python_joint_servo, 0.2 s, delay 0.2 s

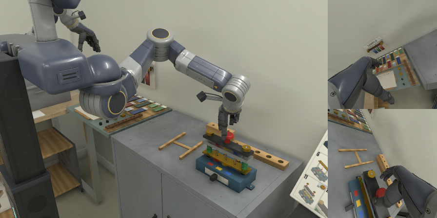R joints -12 109 110 92 -76 -88 -121, 491 -322 1074, 0 0 -100, 75 66 0, 60, tips 18 7 124, 24 82 126, 7 81 125, -10 40 66, -22 39 59. L joints 87 99 -31 117 99 -113 48, 322 330 1303, 0 -1 -100, -97 -26 0, 96, tips 15 12 123, 21 -106 124, 4 -106 125, -13 -107 122, -28 -104 102. Torso joints 667. Base. Camera -253 -840 1555, 60 69 -40, 75 -67 -2
right.servo_j([-0.205, 1.896, 1.922, 1.606, -1.324, -1.538, -2.116])
right.gripper.move(0.060)
right.move_thumb(0.018, 0.007, 0.124)
right.move_index(0.024, 0.082, 0.126)
right.move_middle(0.007, 0.081, 0.125)
right.move_ring(-0.010, 0.040, 0.066)
right.move_little(-0.022, 0.039, 0.059)
left.servo_j([1.524, 1.725, -0.537, 2.048, 1.723, -1.971, 0.842])
left.gripper.move(0.096)
left.move_thumb(0.015, 0.012, 0.123)
left.move_index(0.021, -0.106, 0.124)
left.move_middle(0.004, -0.106, 0.125)
left.move_ring(-0.013, -0.107, 0.122)
left.move_little(-0.028, -0.104, 0.102)
torso.move(0.667)
base.move(0.000, 0.000, 0.000)

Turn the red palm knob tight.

right.servo_j([-0.259, 1.909, 1.939, 1.611, -1.321, -1.493, -2.076])
right.gripper.move(0.052)
right.move_thumb(0.016, 0.014, 0.124)
right.move_index(0.024, 0.082, 0.125)
right.move_middle(0.006, 0.081, 0.125)
right.move_ring(-0.010, 0.040, 0.065)
right.move_little(-0.021, 0.039, 0.059)
left.servo_j([1.522, 1.725, -0.540, 2.047, 1.721, -1.969, 0.841])
